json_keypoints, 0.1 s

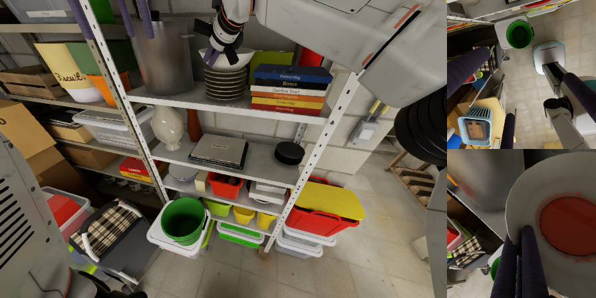R 694 233 1500, 54 57 -62, 83 -25 49, 9. L 480 349 1579, 0 0 -100, 0 -100 0, 116. Camera 138 25 1585, 75 21 -63, 27 -96 0
{"right": {"points": [629.2, 164.0, 1574.2, 681.7, 236.4, 1492.9, 705.8, 229.2, 1507.1]}, "left": {"points": [480.6, 349.5, 1699.1, 480.4, 281.4, 1579.1, 480.4, 417.4, 1579.0]}}

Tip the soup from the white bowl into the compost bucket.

{"right": {"points": [625.2, 163.8, 1583.2, 681.8, 235.3, 1504.6, 698.4, 230.3, 1514.5]}, "left": {"points": [481.0, 349.5, 1698.9, 480.9, 281.5, 1578.8, 480.9, 417.5, 1578.9]}}
